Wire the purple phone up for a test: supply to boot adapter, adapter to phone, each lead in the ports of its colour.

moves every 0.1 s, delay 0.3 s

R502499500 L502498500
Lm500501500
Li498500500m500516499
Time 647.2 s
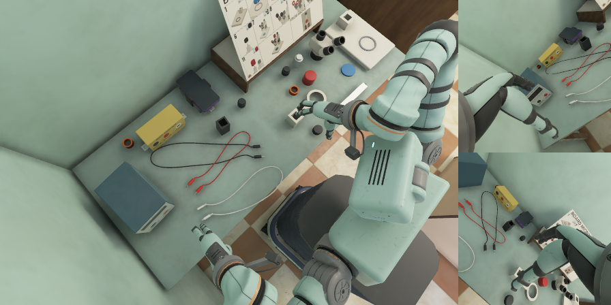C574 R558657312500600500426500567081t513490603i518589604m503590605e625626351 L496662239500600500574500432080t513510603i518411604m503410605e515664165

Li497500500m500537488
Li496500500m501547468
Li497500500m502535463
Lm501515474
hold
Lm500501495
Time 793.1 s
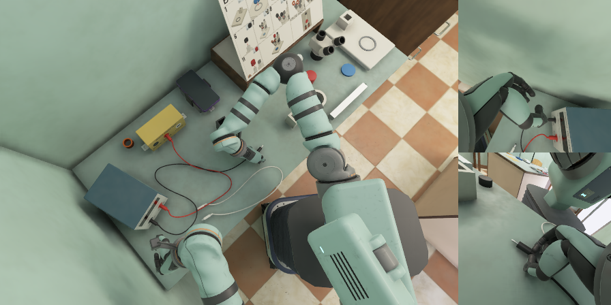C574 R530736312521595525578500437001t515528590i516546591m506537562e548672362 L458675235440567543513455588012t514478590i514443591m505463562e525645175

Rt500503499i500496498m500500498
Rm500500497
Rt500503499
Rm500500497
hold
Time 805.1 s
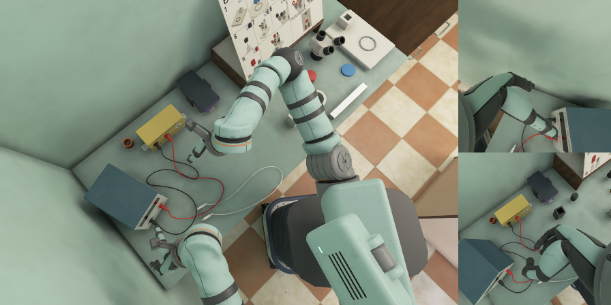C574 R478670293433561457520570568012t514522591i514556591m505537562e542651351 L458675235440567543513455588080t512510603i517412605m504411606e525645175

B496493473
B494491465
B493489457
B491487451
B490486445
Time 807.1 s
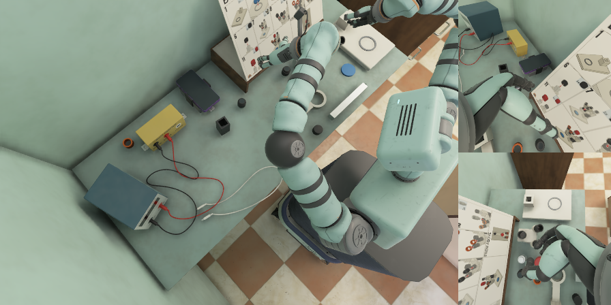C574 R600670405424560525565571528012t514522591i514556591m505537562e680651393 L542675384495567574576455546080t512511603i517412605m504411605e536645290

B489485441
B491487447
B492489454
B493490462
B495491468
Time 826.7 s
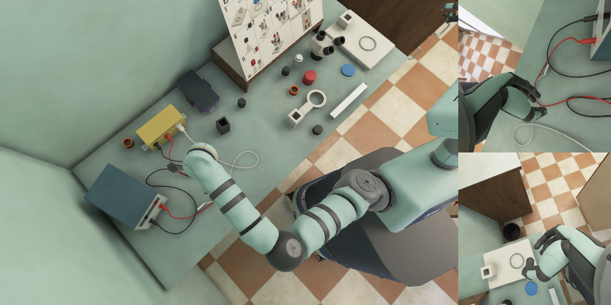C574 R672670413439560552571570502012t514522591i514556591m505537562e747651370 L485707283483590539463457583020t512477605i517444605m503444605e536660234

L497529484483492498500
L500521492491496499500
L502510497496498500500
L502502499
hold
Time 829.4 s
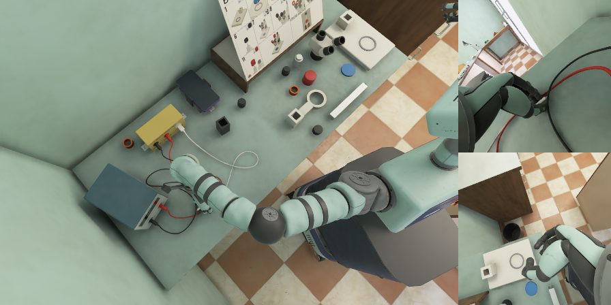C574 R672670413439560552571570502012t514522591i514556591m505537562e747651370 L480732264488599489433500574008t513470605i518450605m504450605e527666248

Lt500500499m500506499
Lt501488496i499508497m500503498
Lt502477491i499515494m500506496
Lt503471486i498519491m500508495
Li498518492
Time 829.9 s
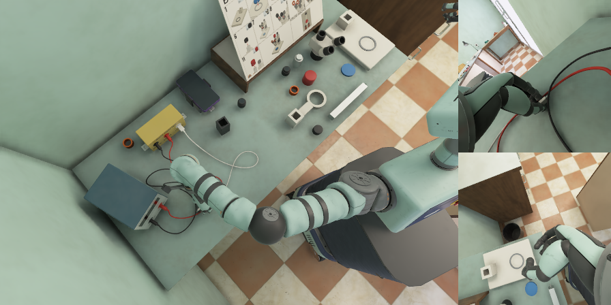C574 R673670413439560552571570502012t514522591i514556591m505537562e747651370 L480732264488599489433500574004t513470605i518452606m504454606e527666248

hold
hold
hold
hold
hold
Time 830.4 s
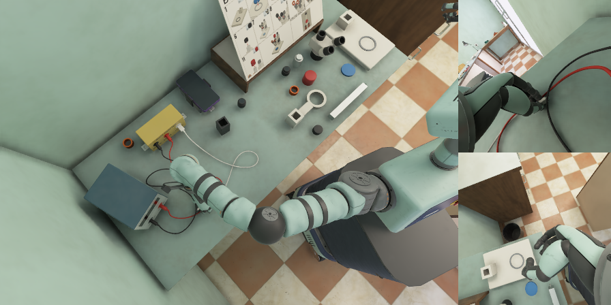C574 R672670413439560552571570502012t514522591i514556591m505537562e747651370 L480732264488599489433500574001t512467604i518454605m503453605e527666248

hold
L504495502501500498500
L508490505503500496500
L509486506504500495500
L510484506505500495500
L511485506504500495500
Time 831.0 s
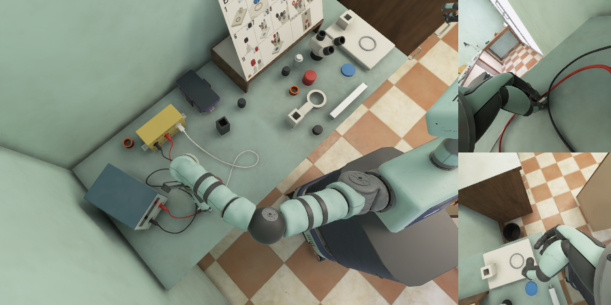C574 R672670413439560552571570502012t514522591i514556591m505537562e747651370 L481731265490599490433501574001t511467604i517454605m503453605e527666248

L509488505503500495500
L505493502
hold
hold
hold
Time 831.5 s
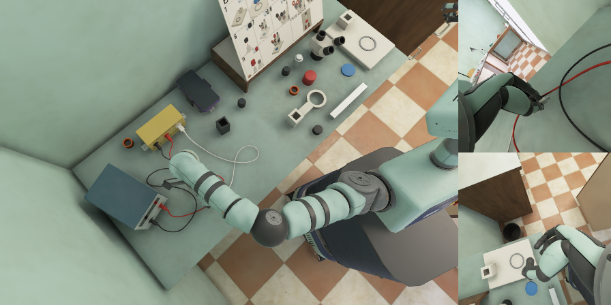C574 R672670413439560552571570502012t514522591i514556591m505537562e747651370 L486724269499600497433502574001t511467604i517454605m503453605e528664247

hold
L502489500502500500500t505469483i499521489m501511494
L502479502504502499500t507462476i498526485m501514493
L503471505511507499500t507461474i498526484
L504468509519512498500m500514492
L505468513523515498500e509494486
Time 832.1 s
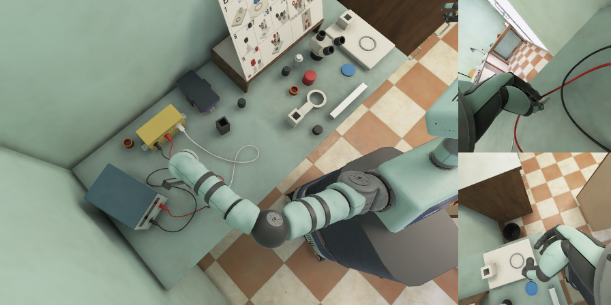C574 R672670413439560552571570502012t514522591i514556591m505537562e747651370 L486721269499600499433500574000t511467604i517454605m504453605e529663246

L505470516525516498500e507498487
L506473519525516498500t512463476i498522487m496518491
L506475521525516498500t517476484i499512492m495517491
L507477523525516498500t512492496i500498502m496512494
L507478523525516499500t513489493i500500501m497514493
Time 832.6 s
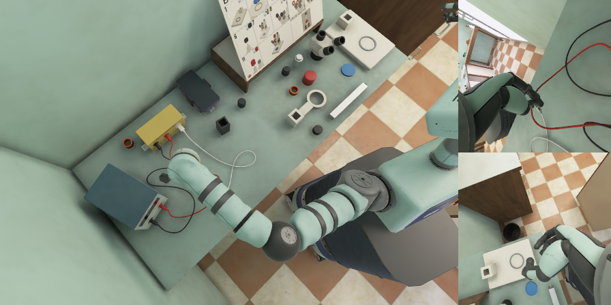C574 R672670413439560552571570502012t514522591i514556591m505537562e747651370 L488705277506593536453471583000t503445593i516473595m508453605e534659239

L509478522523515499500t514488492m499515492
L512478519521514499500t515487491
L513483510517511499500i500502498
L512489501512507499500t517486491
L508494498506504499500t516491496i500498502m502512494
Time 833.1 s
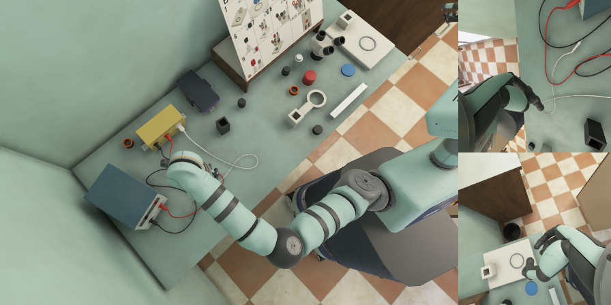C574 R672670413439560552571570502012t514522591i514556591m505537562e747651370 L492693291524569569476436573000t500444593i516475595m504453605e536660236

Lt516498500i500493505m502509495
L501499499t514505504i501489507m501506497
L501499499t512512507i502488507m498503498
L500499498499499501500t508515508i502489506m499500499
L494503496495499503500t508517508i501489504m499497500
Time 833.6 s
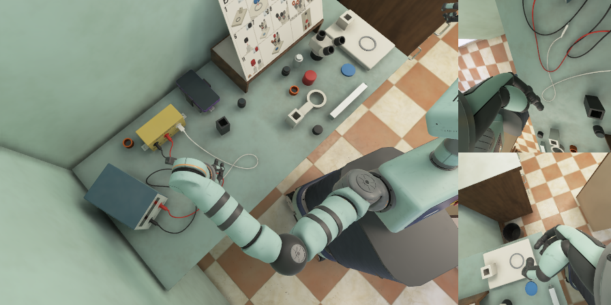C574 R672670413439560552571570502012t514522591i514556591m505537562e747651370 L496689293532558575482426565000t502446593i515472597m506453605e537660232

L487509495490499505500t507523508i500486503m499491501
L479517493484497509500t508528508i500485502m499487502e490502514
L474522491478496513500t509526507m500487502
L472524490475496515500t506513502i500494500m500494501
L473526491473496516500t504505501m500499500
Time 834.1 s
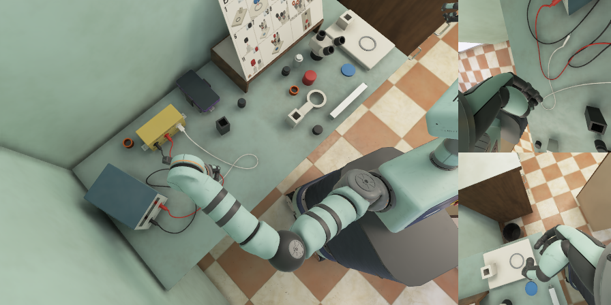C574 R672670413439560552571570502012t514522591i514556591m505537562e747651370 L492693291528567569485432572000t503461599i518453605m504450605e536659234

L474528492473495516500t503501501
L475530492473495516500
L477532493474496516500t501499500m500501499
L481533494477497515500t500498500
L488528496484498510500m499501499
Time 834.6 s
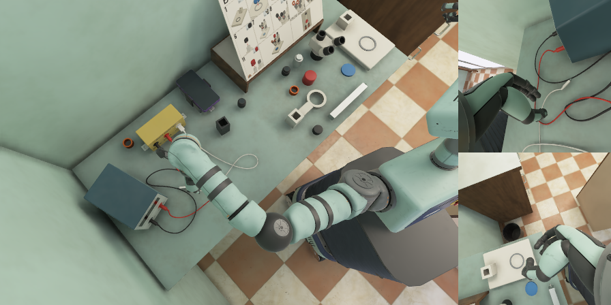C574 R672670413439560552571570502012t514522591i514556591m505537562e747651370 L475709284501596530491471595024t512480604i518445605m504442606e530661244

L495520498491498506500
L499510498496499503500m500501500
Lm500501500
hold
hold
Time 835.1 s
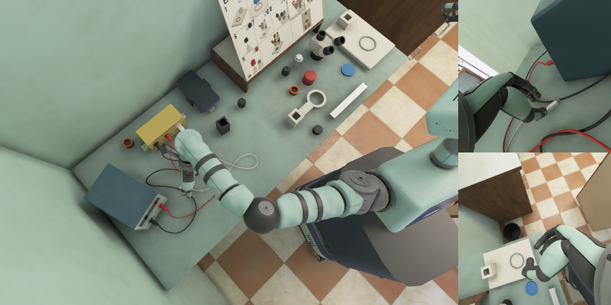C574 R672670413439560552571570502012t514522591i514556591m505537562e747651370 L467724281483599498489500599021t512478604i518445605m503443605e525669254

L502507502
L503516504
L503517503
L501513501
L498506498
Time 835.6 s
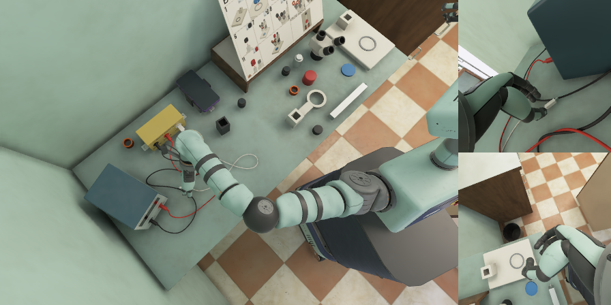C574 R672670413439560552571570502012t514522591i514556591m505537562e747651370 L467727282483598498489500599021t512478604i518445605m503444605e524669254

L496501496
L495500496
L494500497m500499501
L496500498
hold
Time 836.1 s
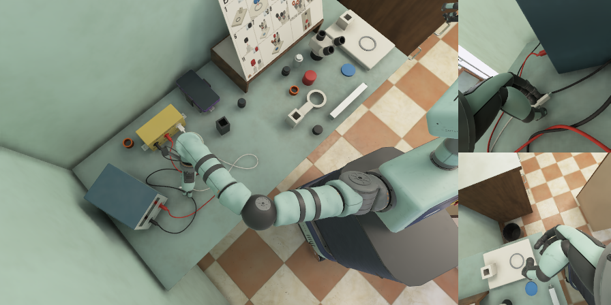C574 R672670413439560552571570502012t514522591i514556591m505537562e747651370 L466732282483598498489500599020t512478604i518445605m503445604e523671256

Lm500498502
Lm500497502
Lt500498500i500502500m500500501
Lt500496500i500504500m500503501
hold
Lt500496500i500504500m500504500
Li500504500m500504500
L500500500t500497500i500504500m500504500
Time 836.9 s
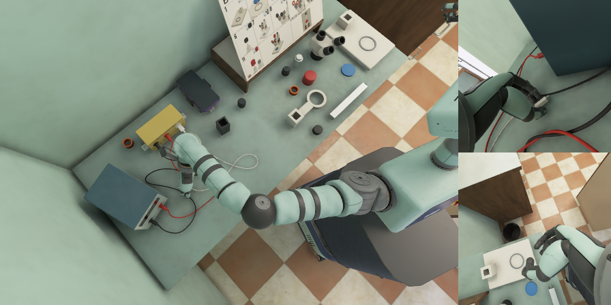C574 R672670413439560552571570502012t514522591i514556591m505537562e747651370 L465732281483598498489500599015t512475604i518447605m503447605e523672257

Lt500497500i500505500m500504501
Lt500497500i500505500m500503501
Lt500497501i500505500m500504501
Lt500501500i500501500m500504500
Lt501495499i500504499m500501500
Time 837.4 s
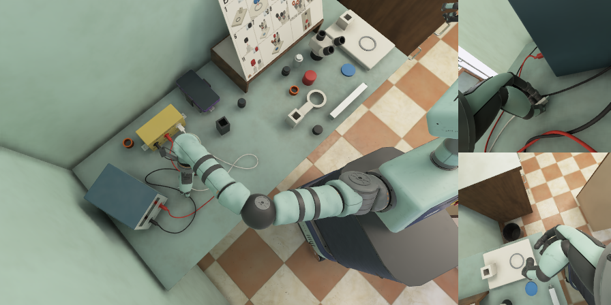C574 R672670413439560551571570502012t514522591i514556591m505537562e747651370 L465732281483598498489500599005t512471604i518453605m503453605e523672257

Lt502485494i499510496m500503498
Lt503475489i498516492m500505496
Lt503474487i498517491m501507496
Lt503475488i498517491m501508496
hold
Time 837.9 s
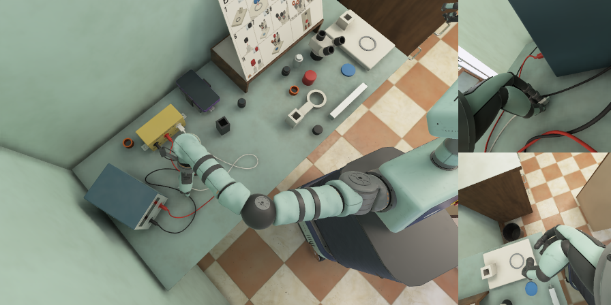C574 R672670413439560552571570502012t514522591i514556591m505537562e747651370 L465732281483598498489500599002t513470604i518456606m503455605e523672257

hold
hold
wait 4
L502490502t504475488i499518491
L505480505501500500500
L512471513504502499500t503481492i499514493m500506497
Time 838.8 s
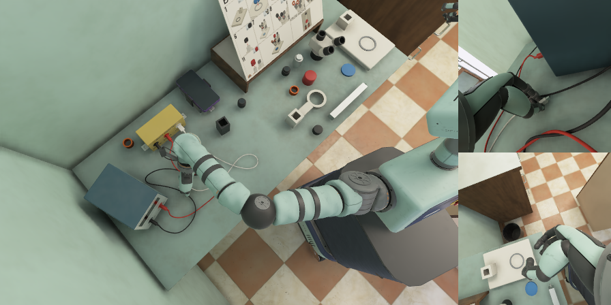C574 R672670413439560552571570502012t514522591i514556591m505537562e747651370 L465732281483598498489500599001t512469604i517456605m504455604e523672257

L520467522508504497500t503482492i498513494
L526469528512505495500t503479491i497514493m500508496
L528473533515507494500t504476490i497515493m500509496
L529476535517508493500t504474487i498518491m500510495
L531479536518509492500
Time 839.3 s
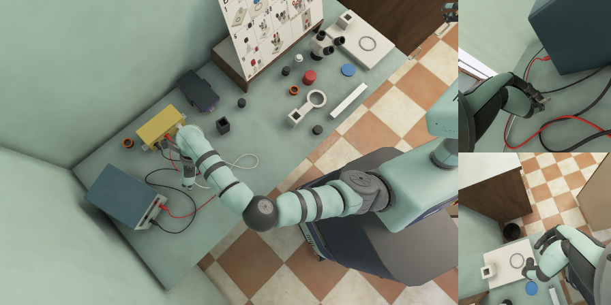C574 R672670413439560552571570502012t514522591i514556591m505537562e747651370 L469721287485599505492494600001t512469604i519457605m504454605e524668255

L531482537519509492500
L531484537519509492500
L532485538520509492500
L532486539521510492500
L531486539521510491500
